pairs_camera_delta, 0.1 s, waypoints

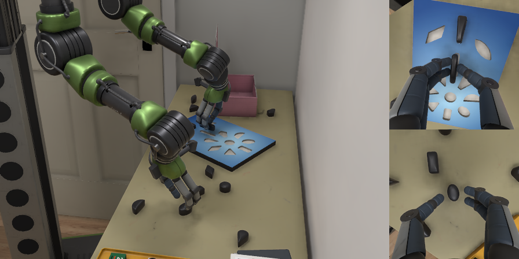R -28 165 1082, 30 78 55, 64 26 -72, 38, tips 0 -28 146, 12 27 147, -12 27 146. L 40 -23 1428, -26 81 52, 62 -27 73, 8, tips 0 13 145, 12 -12 146, -12 -13 146. Base. Camera 1487, 0 -89 -46

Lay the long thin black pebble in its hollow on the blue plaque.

R: position x=+1 y=+4 z=+3 rotation rx=+0.1 ry=-0.4 rz=-0.6 thumb thumb_x=+0 thumb_y=+0 thumb_z=+0 index index_x=+0 index_y=-1 index_z=+0 middle middle_x=+0 middle_y=-1 middle_z=+0 | L: position x=+1 y=+5 z=+4 rotation rx=+0.4 ry=+0.2 rz=+0.3 grip=-8 thumb thumb_x=+0 thumb_y=-6 thumb_z=-2 index index_x=+0 index_y=+6 index_z=-2 middle middle_x=+0 middle_y=+6 middle_z=-2
